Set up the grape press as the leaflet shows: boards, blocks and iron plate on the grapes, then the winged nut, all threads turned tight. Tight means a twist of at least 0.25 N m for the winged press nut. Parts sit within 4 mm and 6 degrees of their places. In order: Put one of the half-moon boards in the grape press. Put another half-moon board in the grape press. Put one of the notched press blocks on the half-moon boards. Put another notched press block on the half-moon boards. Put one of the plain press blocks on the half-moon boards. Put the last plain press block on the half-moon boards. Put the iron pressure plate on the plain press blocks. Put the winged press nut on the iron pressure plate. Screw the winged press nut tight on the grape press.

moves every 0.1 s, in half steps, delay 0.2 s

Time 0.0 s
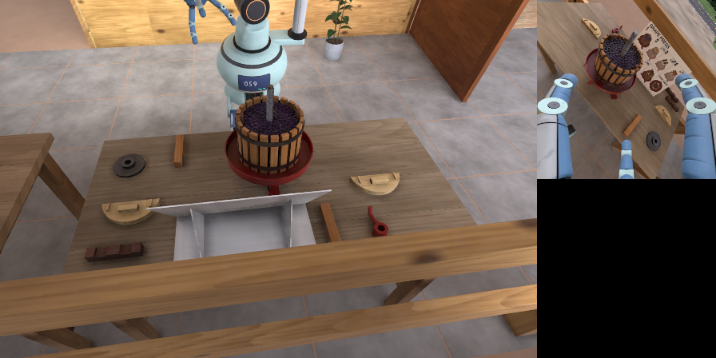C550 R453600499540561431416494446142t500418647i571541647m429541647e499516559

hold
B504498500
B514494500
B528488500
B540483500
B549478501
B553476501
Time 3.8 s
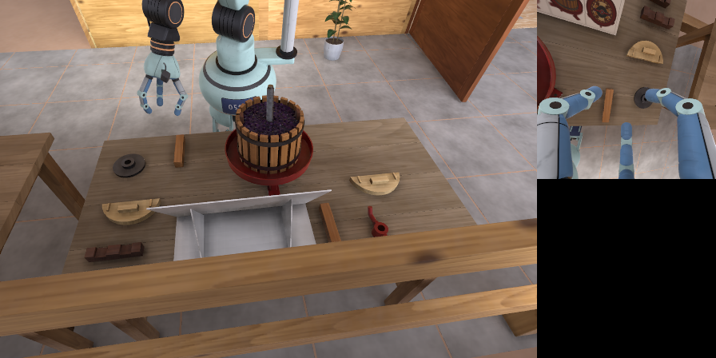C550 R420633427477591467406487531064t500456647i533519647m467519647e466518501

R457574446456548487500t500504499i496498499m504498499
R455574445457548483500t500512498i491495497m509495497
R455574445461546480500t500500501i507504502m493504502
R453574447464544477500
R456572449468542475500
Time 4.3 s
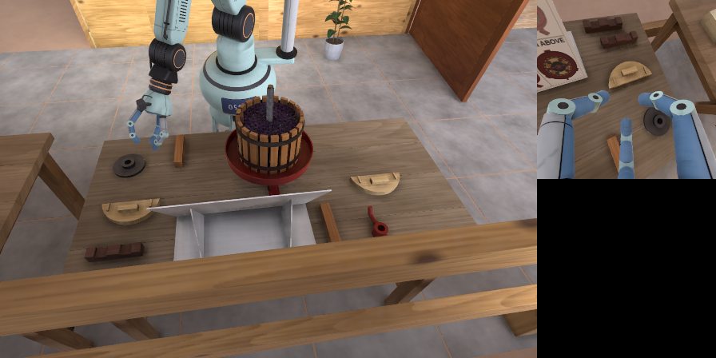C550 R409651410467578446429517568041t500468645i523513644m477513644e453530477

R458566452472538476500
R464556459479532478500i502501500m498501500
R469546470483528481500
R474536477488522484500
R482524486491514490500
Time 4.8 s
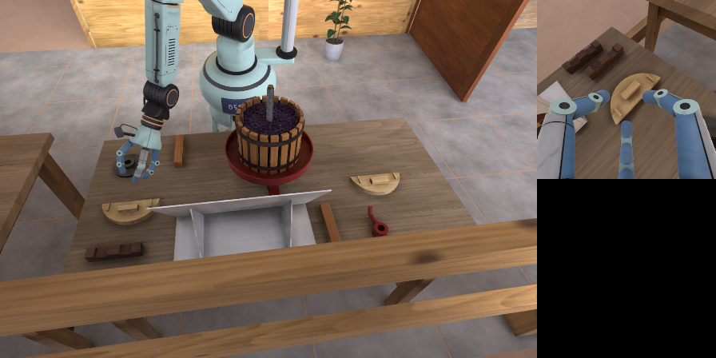C550 R399668396463571440462548579055t500464647i531518647m469518647e443546461

R490514492497508495500
R495506497
hold
hold
hold
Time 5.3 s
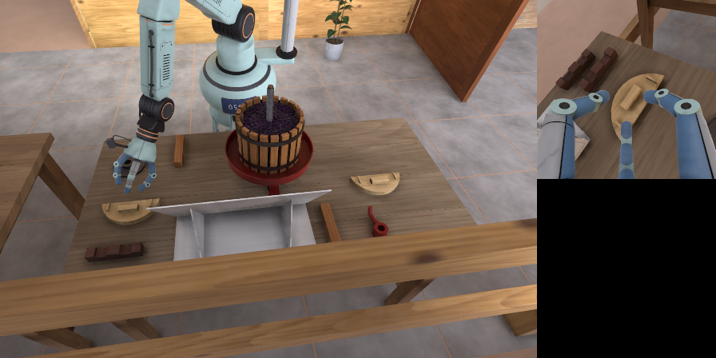C550 R395673393463571440473554580056t500464647i531518647m469518647e441550458

R497502497507502496500
R494506493518502490500
R490512484537502481500
R481518480552502478500
R479522478561502472500
R479524478562502465500
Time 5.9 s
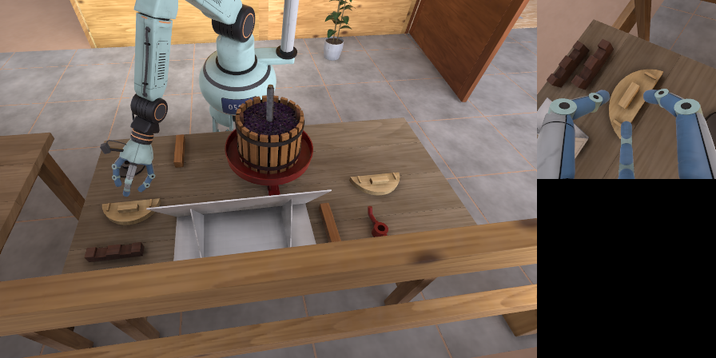C550 R394675391469584456479539590056t500464647i531518647m469518647e440552457

R483530481551502462500
R487536487535500465500t500506500i495497500m505497500
R492542494519500477500t500512500i490494500m510494500
R498544498506500490500t500512500i490494500m510494500
R502536498t500512500i489494500m511494500
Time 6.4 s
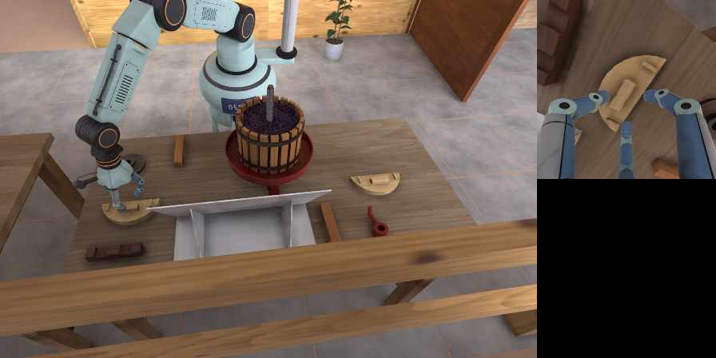C550 R390684387498600498485502599051t500467647i529517647m471517647e429575448

R502526498t500508500i492496500m508496500
R500516498500500500500t500502498i497499498m503499498
Rt500504496i495496496m505497496
Rt500508495i491493494m509494494
Rm508494495
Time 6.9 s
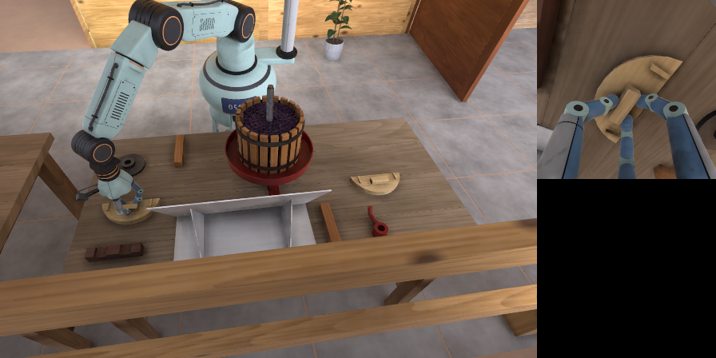C550 R390691386500600499485501599028t500478646i518512646m482511646e428580447

R500504502t500509497m506493497
Ri495493497
R500500500t500508498i497493498m502494499
R500488500t500507498i499494499m501494499
R500470500500498500500t500506498i500494499m500494499
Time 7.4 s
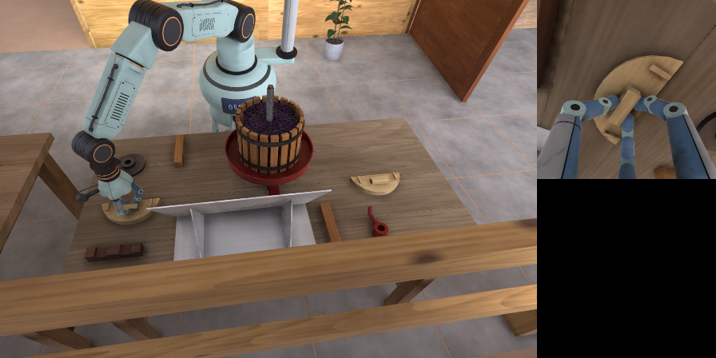C550 R390691386500600499485501599021t500479645i514511644m486510644e428580447

R500434500500488500500i501495499m499495499
R500402500500476500500
R500384500500460502500i501495500m498496500
R500378500502448502500i502496500
R500374500502444500500t500506498m497496500
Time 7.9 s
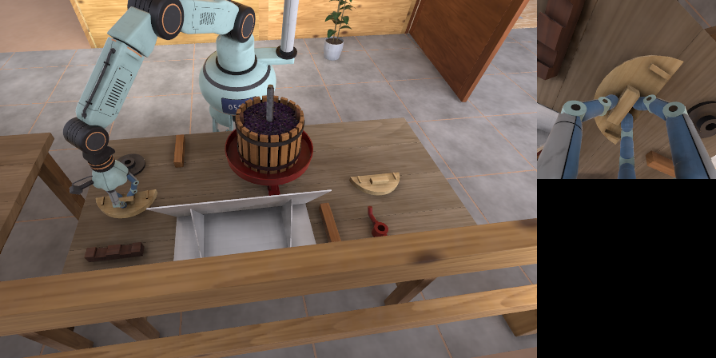C550 R390675386500600499473501596022t500478646i515510644m485510644e431567451

R502372500500442498500
R509378504500440500500
R519382510502438500500t500508497i502496500
R532396522502438500500
R544410531500438500500
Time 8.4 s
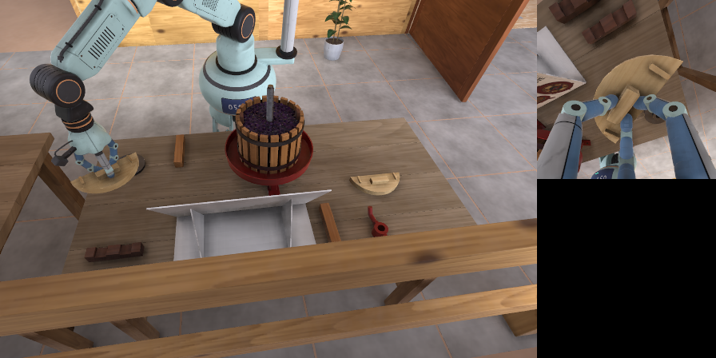C550 R391641387500600499426500567024t500477646i516510645m484509645e436552459

R559422542502436500500
R571434552502438500500
R583450559502440500500
R593462567502438500500
R598470570502440500500
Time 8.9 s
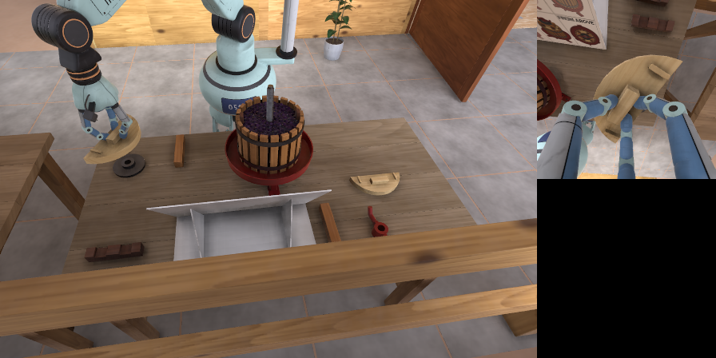C550 R406619398499600499401500514024t500478646i516510645m483509645e449533474

R602474571502442498500
R603476573502442498500
R601478573502442500500
R601478573502444500500
R603478573503444497500
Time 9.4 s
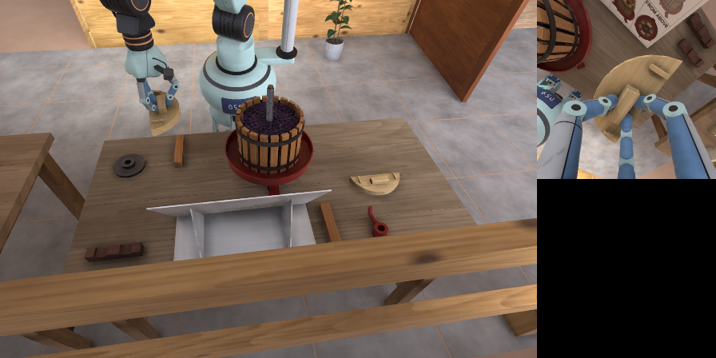C550 R433612418499600499409499459024t500478646i516510645m483509645e465519496

R603478573503442497500
R600478572502442498500
R600476572502444498500
R603476573502444500500
R603480573504442499500
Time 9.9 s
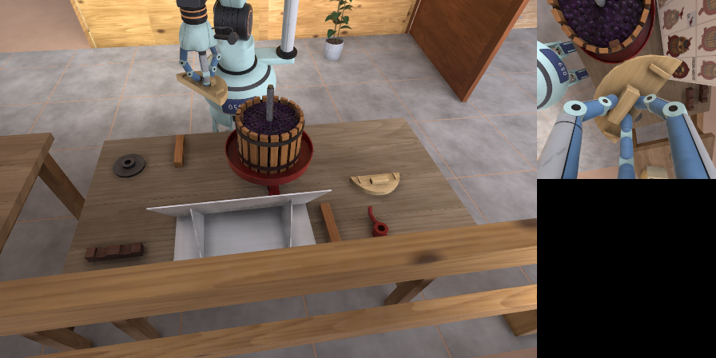C550 R461606438499600500444499417024t500478646i516510645m483509645e471514521

R605486573503442497500
R605508564503442497500
R600534553503444497500
R576566528503458497500
R550588503501474496500
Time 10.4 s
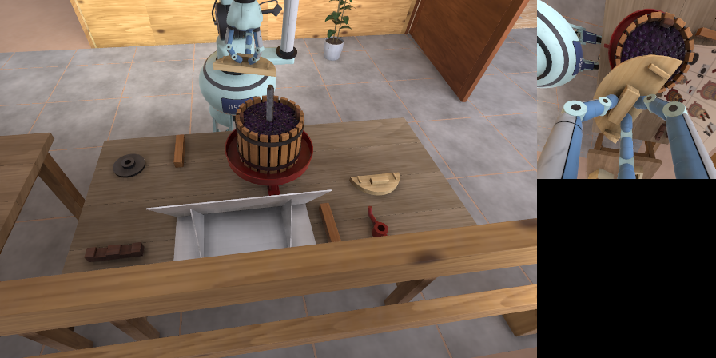C550 R488605456498600500496500400024t500478646i516510645m483509645e462514533

R528586489501488496500
R513568487502496498500
R504546489
R500528492
R501512496
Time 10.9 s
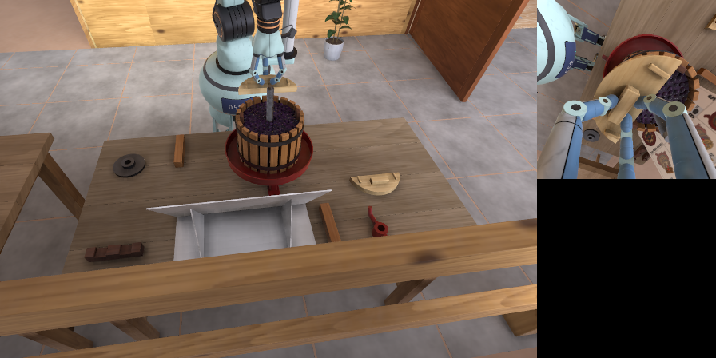C550 R498624456499600502514502401024t500478646i516510645m483509645e467514519

hold
R500500500
hold
R500502498
R502516489
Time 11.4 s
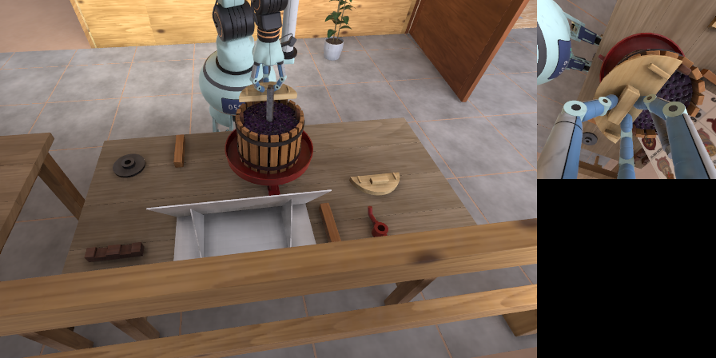C550 R498627456499600501513501401024t500478646i516510645m483509645e467514518

R504528481498500500500
R504526481
R503518485
R502510489
R502504489
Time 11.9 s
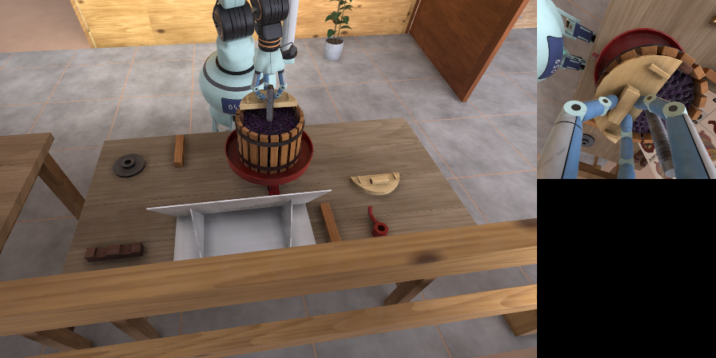C550 R499632452499600501513501401024t500478646i516510645m483509645e470515511

R501504494
R500508498
R500510502
R500512502
R500514500
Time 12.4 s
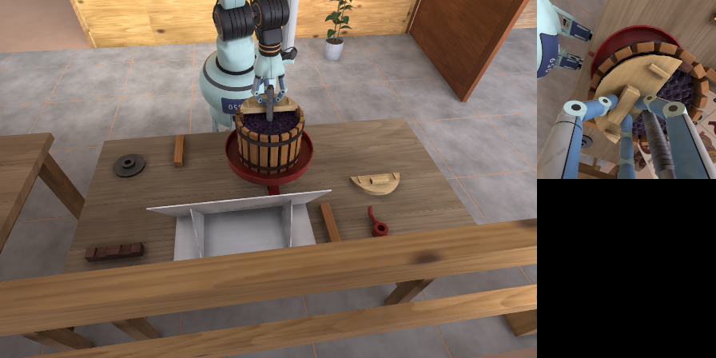C550 R499635450499600501513501401024t500478646i516510645m483509645e471516509

R500514500
R500508500
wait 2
Rt500503499i501498500m499498500
R500502500t500499500i499500500m500500501
Rt500498500i502501500m498501500
Rt500496500i504502500m496502500
Rt500493500i508504500m493503500
R500500500t500492501i509504501m491504501
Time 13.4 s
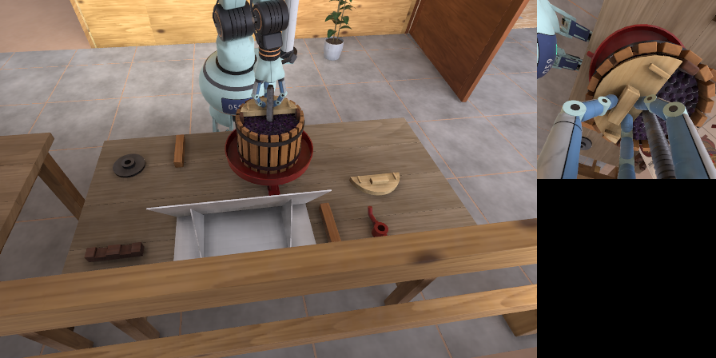C550 R499637450499600501513501401026t500477646i516511645m483511645e472516507

Rt500492501m494503501
R500498500t500494501m497502501
R500486500i502501501m499501501
R500468502t500500501
R499442513500504500500t500503500
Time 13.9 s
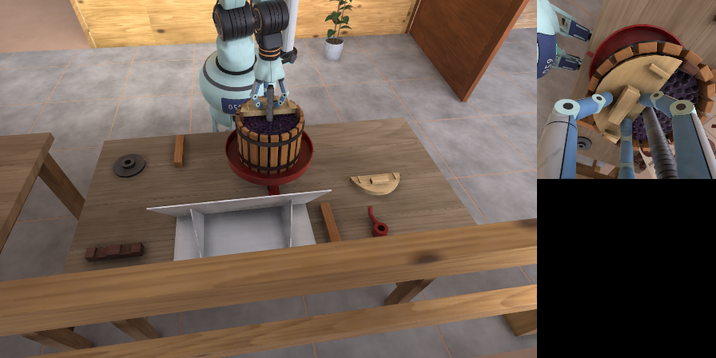C550 R499637450499600501513501401045t500467647i525515646m475514646e472516508

R501422522500512498500t500502499i501500500m499501500
R521418528492524492500t500501499
R546432522483534481500t500498500i502501500m497501500
R575474497476536468500m498501500
R598518470470532460500t500497500i503502500m497502500
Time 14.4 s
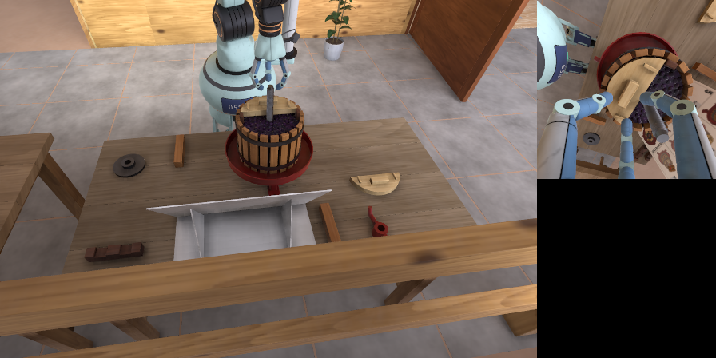C550 R502619455504600495500495400045t500469646i526515646m474516646e463514526

R609538457469530454500
R611540454470530451500t500497500i503502500m497501500
R609540457477528452500m498501500
R610540459483526453500
R613542458492526457500
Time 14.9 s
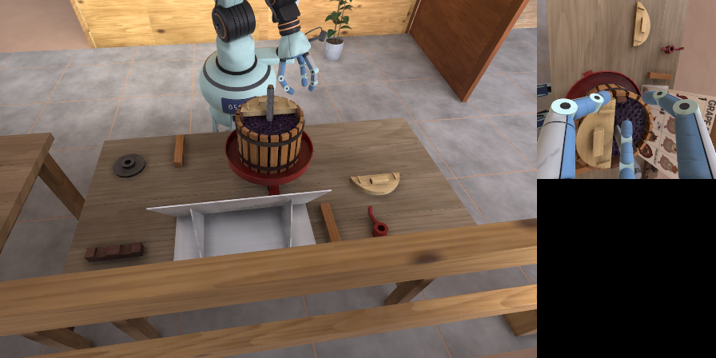C550 R530623445534587465465477409053t500465646i530517646m470517646e467515516

R614542462503524460500
R617542465510522465500
R615542464514522470500
R614544460519522473500
R612548458519520477500
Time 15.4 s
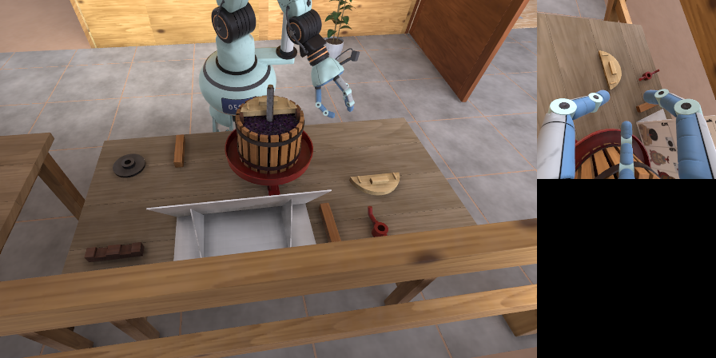C550 R561634434553572455439495421055t500464647i531518646m469518646e488522494

R596566462516518482500
R573588471513514487500
R545606484508508492500
R515610495
R500598498
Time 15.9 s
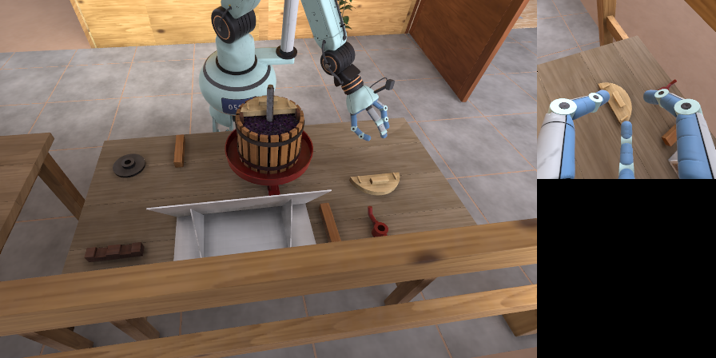C550 R587651424557570457428518433055t500464647i531518646m469518646e510539478

R498576498498502500500
R498552500
R498532502498500500500
R498516500
hold
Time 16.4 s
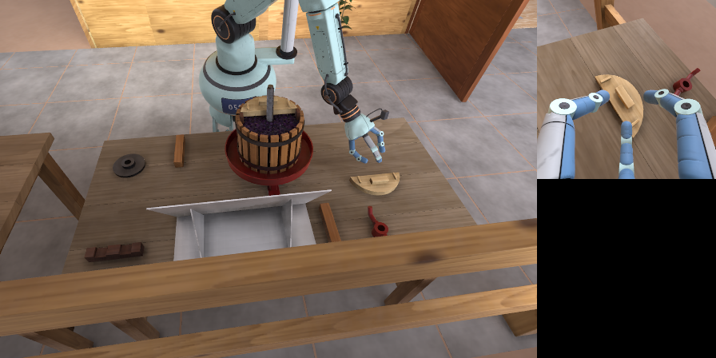C550 R588671423557569456427518434055t500464647i531518646m469518646e519551471

R500500500
hold
R500500500502500502500
R503502497508498506500
R511506493516498515500
R520514487529498528500
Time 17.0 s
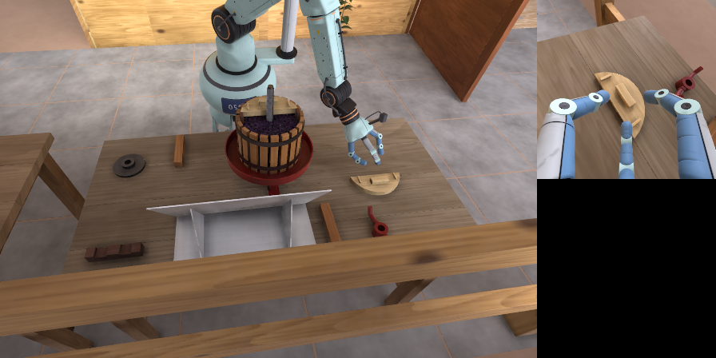C550 R587673423556571457427518434055t500464647i531518646m469518646e519552470

R527520482542496540500
R532522478548496551500
R532524480545496555500
R525530484533498554500
R520536487521500547500t500506500i495497500m505497500
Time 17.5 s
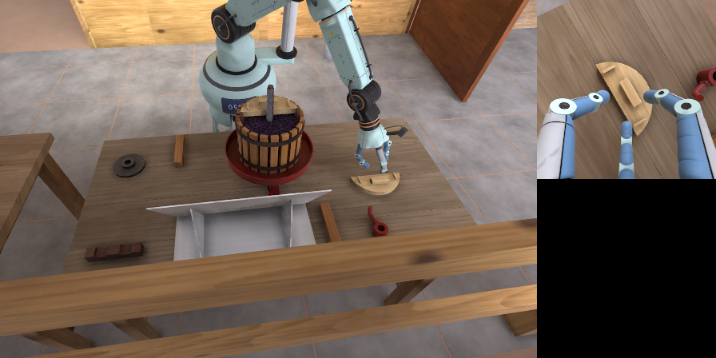C550 R593678420528595486423514437056t500464647i531518646m469518646e526564467

R511542493511500528500t500512500i490494500m510494500
R503544497503500512500t500512500i490494500m510494500
R500536498t500512500i490494500m510494500
R500526498t500508500i492495500m508496500
R500514498t500501498i497498498m503498498
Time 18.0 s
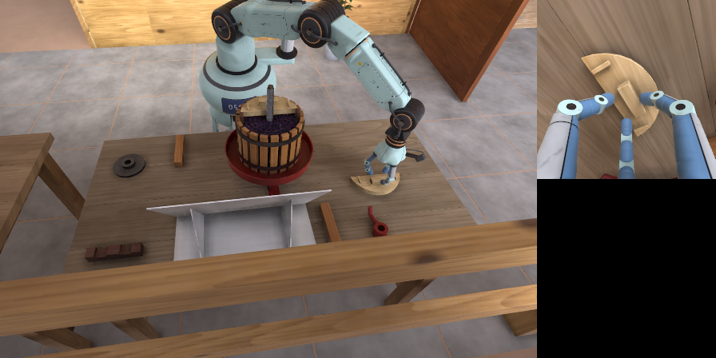C550 R596689418500600500422500438035t500476647i523513647m478513647e536586464

R500510500t500502497i494496496m505497496
Rt500506496i490494494m509495494
Rt500507497
Rt500508497i490494496m508498497
Rt500507498i490493496m507500499
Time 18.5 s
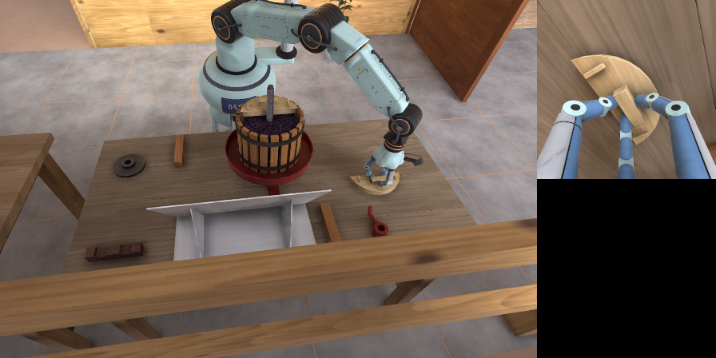C550 R596691417500600500422500438024t500480644i519511645m483508644e536587464

R500502500t500506498i491493496m506501499
R500490500t500504499i492493497m504502500
R500470500i493493498m503503500
R500432500t500503499i493493497
R500400500
R500382498t500502499i492496496m503499498
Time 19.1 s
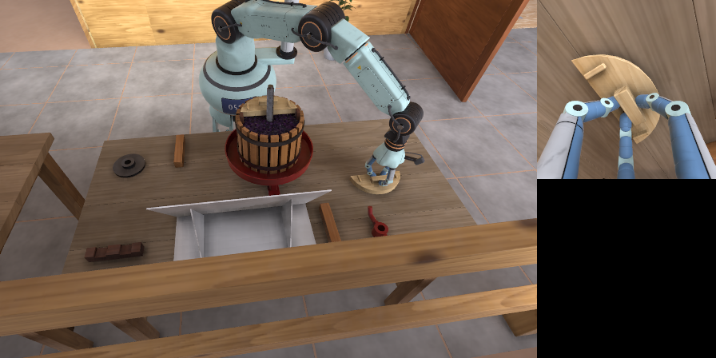C550 R596687418500600500422500438023t500482645i520511646m485508644e535582465

R494376499
R473378498i493496497
R447388500m503501499
R418408500
R399428498i494495497
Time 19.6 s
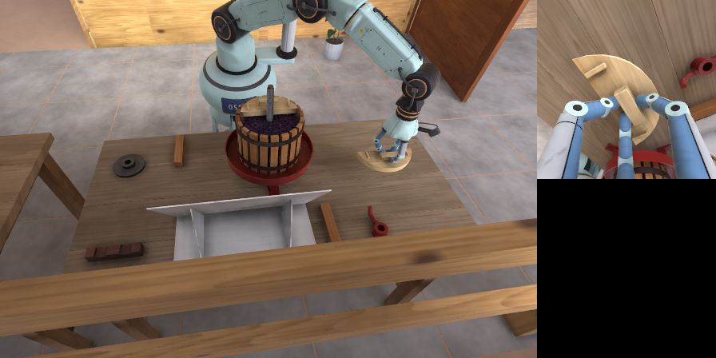C550 R592655417501600500422500438023t500481645i519512646m484507644e526561469

R389438499
R385444499500500502500
R383444498
R383444498
R383446498
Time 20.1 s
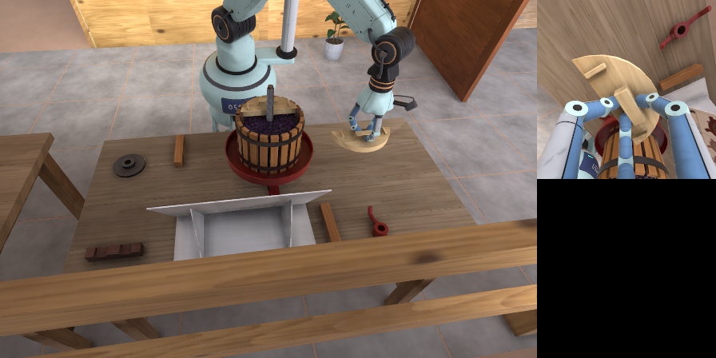C550 R564637417501600499422500438023t500481645i519511646m484507644e505538475

R383446500500498502500m503502500
R383446500
R383446500
R381450500
R382460504i494495497m503501499
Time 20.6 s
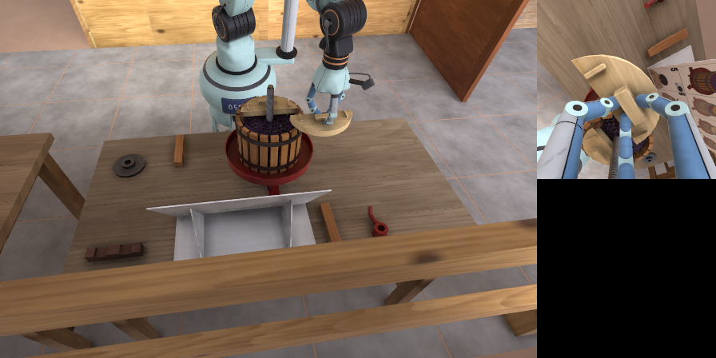C550 R532622418501600499422500437023t500481645i519512646m484507644e486525486

R397496517499500504500
R416534529
R448556532500500502500
R477556526
R492542518
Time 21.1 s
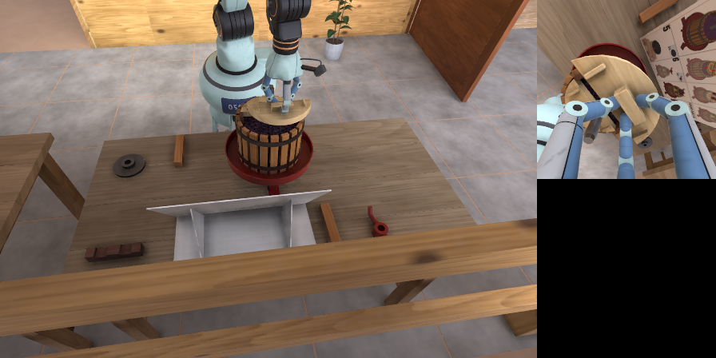C550 R505621422500600499422499437023t500481645i520511646m485507644e477520495

R497526513
R499512506
hold
hold
R500498500
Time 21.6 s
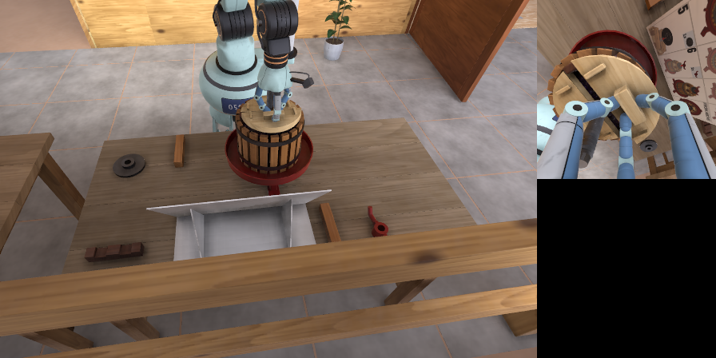C550 R503629426499600499422499437023t500481645i520511646m485507644e477520494

R498500502
R498510509498502500500
R498520517498504502500
R498516517
R497508513
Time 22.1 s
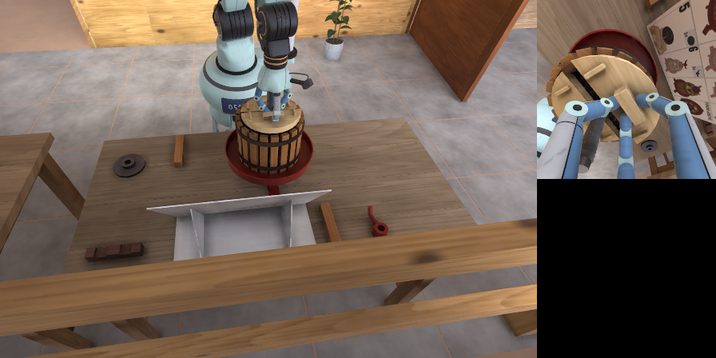C550 R503632428499600498421498438023t500481645i520511646m485507644e477520495

R497506507
R498506502
R500510500
R500514500
R500514500
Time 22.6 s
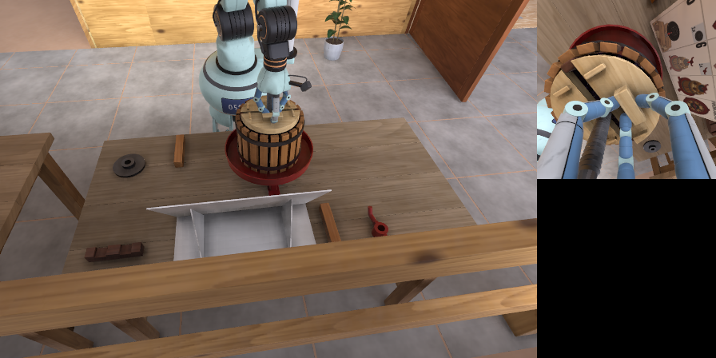C550 R502634430498600498421498438023t500481645i520511646m485507644e477520495

R500512498
R500508500
hold
hold
R500502500
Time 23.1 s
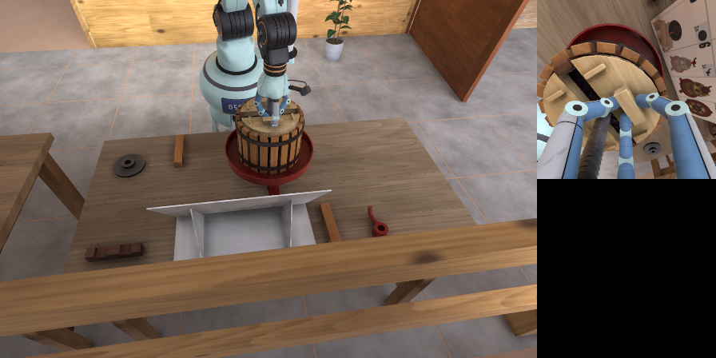C550 R502637430498600498421498438024t500481645i520512646m484507644e477521493

Rt500501499i496497498m502501499
Rt500501500i499499500m501500500
R500500500t500499500i501501500m499501500
Rt500497500i503502500m497502500
Rt500495500i504502500m495503500
Rt500491501i506504500m491506501
Rt500492502i507504501m493506502
R500498500t500493502i506503501m495505502
R500488500t500494502i501500501m497503502
R500472500t500495501i498499500m498501501
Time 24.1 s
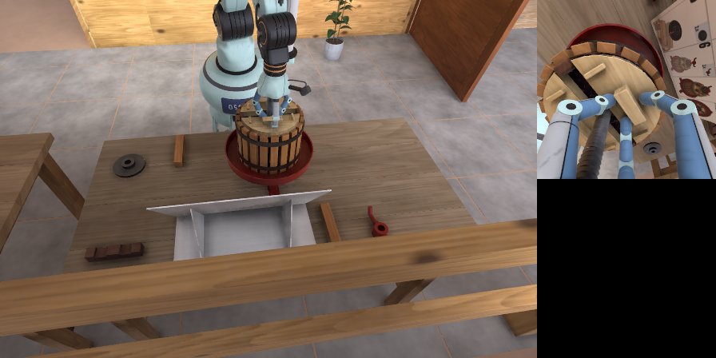C550 R502637430498600498421498438042t500473646i528516646m476514646e477521493

R500452500495500497500t500499500
R500436502487500495500t500501500
R499428504467500489500
R497428507448500481500
R497434507442498478500
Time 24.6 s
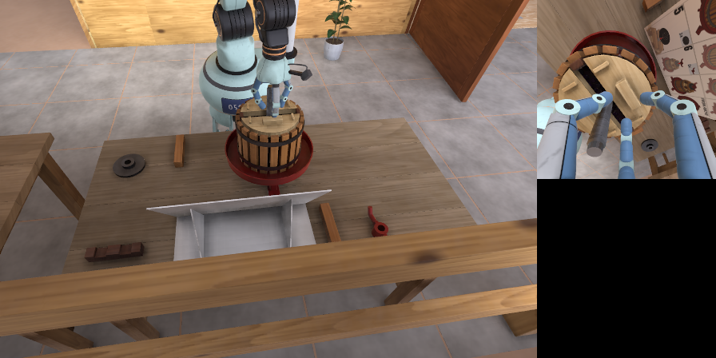C550 R502623429503599486421493439044t500470647i526515646m474515647e472516507

R497446505446498479500
R498458502455500482500
R498466502464500486500
R500478502475500491500
R500486502485500495500
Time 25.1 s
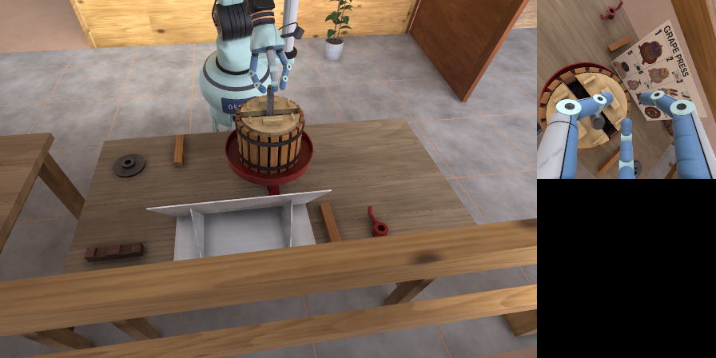C550 R502609430519580443419480444044t500470647i526515646m474515647e462514534

R500494500493500497500
hold
hold
hold
B501496500
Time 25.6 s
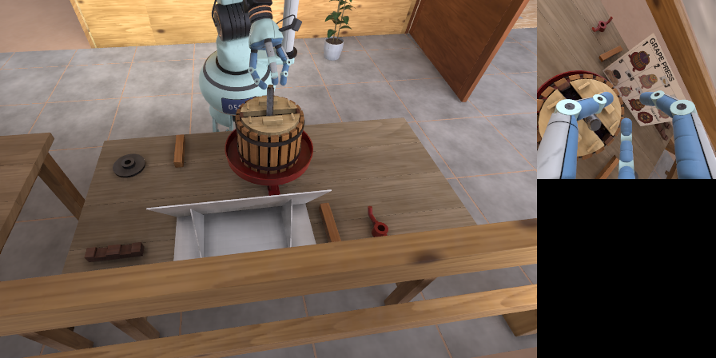C550 R502607430521575438419478446044t500470647i526515646m474515647e461515537

B503489500
B505481500
B507475500
B508471500
B508469500
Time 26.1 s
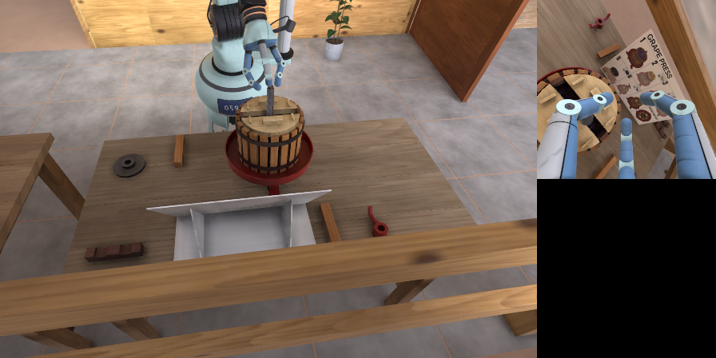C550 R495607427521575438419478446044t500470647i526515646m474515647e454515534

R500500500 B508469500
B508471501
B507475501
B505481500
B503488500
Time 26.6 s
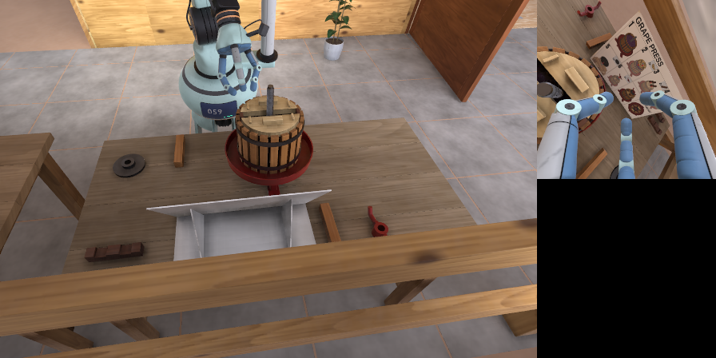C550 R479607421521576438419479446044t500470647i526515646m474515647e438515528

B502495500
hold
B500499500
B500498500
B501497500
